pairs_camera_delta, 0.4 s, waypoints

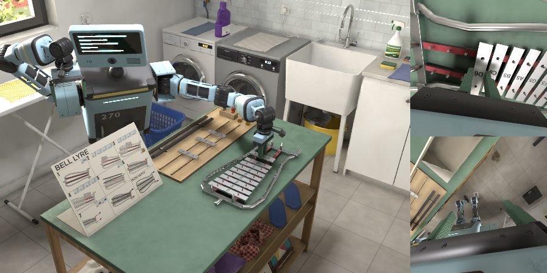R -561 -167 1754, 0 86 51, -93 18 -31, 110. L 267 84 1973, 0 86 51, -59 41 -69, 24. Base. Camera 1145, 0 -86 -51

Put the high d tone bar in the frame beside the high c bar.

R: position x=+0 y=+0 z=+0 | L: position x=+1 y=+8 z=+5 grip=-24
